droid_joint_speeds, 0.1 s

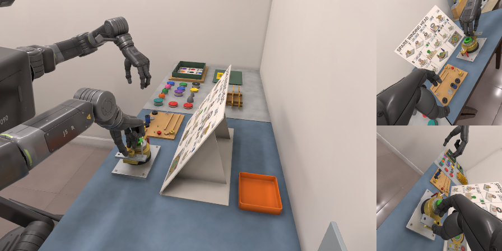R joints 106 47 -92 115 94 -51 -9, 462 -70 87, 14 0 -99, 26 97 4, 24, tips 15 27 124, 24 66 125, 7 66 125, -10 40 66, -21 39 60. L joints 92 76 -60 121 94 -75 11, 434 274 162, 0 0 -100, -81 58 0, 61, tips 15 -9 124, 24 -85 126, 6 -85 125, -10 -40 66, -21 -40 59. Torso joints 192. Base. Camera 619 -703 533, 2 87 -50, 100 -1 3

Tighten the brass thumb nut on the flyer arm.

[-0.15, -0.02, 0.13, -0.28, 0.58, -0.17, -1.08, 0.76, 0.000, 0.000, 0.000, 0.000, 0.000, 0.000, 0.000, 0.000, 0.000, 0.000, 0.000, 0.000, 0.000, 0.000, 0.000, 0.00, 0.00, 0.00, 0.00, 0.00, 0.00, 0.00, 0.37, 0.000, 0.000, 0.000, 0.000, 0.000, 0.000, 0.000, 0.000, 0.000, 0.000, 0.000, 0.000, 0.000, 0.000, 0.000, 0.000, 0.000, 0.000, 0.00]
